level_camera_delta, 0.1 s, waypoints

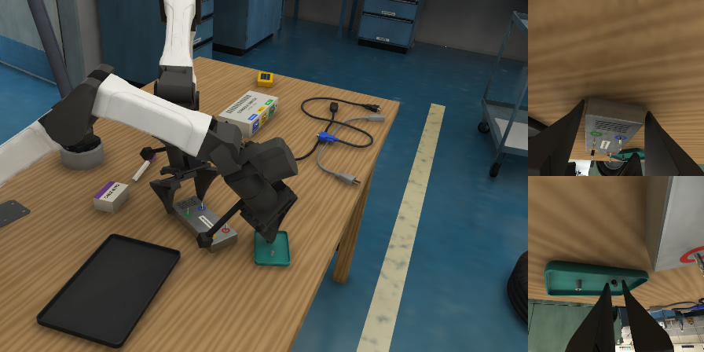R 60 619 754, 50 79 35, -59 1 81, 16. L -122 621 853, 27 91 -32, 77 0 63, 75. Camera 635, 5 53 85, 100 -8 0

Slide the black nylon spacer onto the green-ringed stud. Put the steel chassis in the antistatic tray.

R499500500500499501500 L500499500501500500500
